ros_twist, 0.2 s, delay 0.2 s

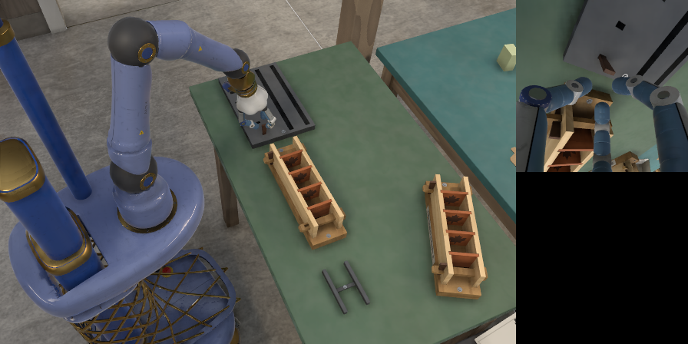R 464 29 95, 27 -8 -96, 93 -25 28, 26, tips 0 -21 147, 18 11 147, -18 11 147. Base. Camera -102 -747 1153, 34 48 -81, 81 -59 -1

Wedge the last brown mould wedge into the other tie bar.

twist: {linear: {x: 0.003, y: 0.004, z: -0.003}, angular: {x: 0.00, y: 0.00, z: 0.00}}
gripper: {position: 0.026}
thumb: {thumb_x: 0.000, thumb_y: 0.000, thumb_z: 0.000}
index: {index_x: 0.000, index_y: 0.000, index_z: 0.000}
middle: {middle_x: 0.000, middle_y: 0.000, middle_z: 0.000}
cmd_vel: {linear: {x: 0.000, y: 0.000}, angular: {z: 0.00}}
